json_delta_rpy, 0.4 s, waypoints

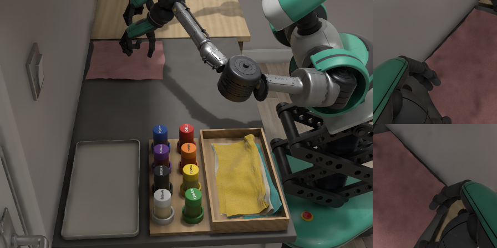R 682 -236 82, 4 1 -100, 98 19 4, 49, tips 15 15 124, 23 79 126, 6 79 126, -10 40 66, -21 39 59. L 685 -44 83, 3 -1 -100, -97 25 -3, 50, tips 15 -14 125, 24 -79 126, 6 -79 125, -10 -40 66, -21 -39 60. Base. Camera 630 1296 863, -6 -78 -63, -100 6 1

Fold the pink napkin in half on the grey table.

{"right": {"position": {"x": 68.4, "y": 0.8, "z": -32.2}, "rotation": {"roll": -0.5, "pitch": 0.6, "yaw": 0.0}, "grip": 0.52, "thumb": {"thumb_x": 0.1, "thumb_y": -0.1, "thumb_z": 0.0}, "index": {"index_x": 0.0, "index_y": -0.6, "index_z": 0.0}, "middle": {"middle_x": 0.0, "middle_y": 0.1, "middle_z": 0.0}, "ring": {"ring_x": -0.1, "ring_y": 0.0, "ring_z": 0.1}, "little": {"little_x": 0.5, "little_y": 0.1, "little_z": -0.7}}, "left": {"position": {"x": 69.9, "y": 2.2, "z": -33.8}, "rotation": {"roll": 0.0, "pitch": 0.2, "yaw": 0.0}, "thumb": {"thumb_x": 0.1, "thumb_y": 0.2, "thumb_z": 0.0}, "index": {"index_x": -0.1, "index_y": 0.6, "index_z": 0.0}, "middle": {"middle_x": 0.0, "middle_y": -0.1, "middle_z": 0.0}, "ring": {"ring_x": -0.1, "ring_y": 0.0, "ring_z": -0.6}, "little": {"little_x": 0.3, "little_y": 0.0, "little_z": 0.0}}, "base": {"forward": -0.2, "left": 0.3, "turn_left": 0.0}}
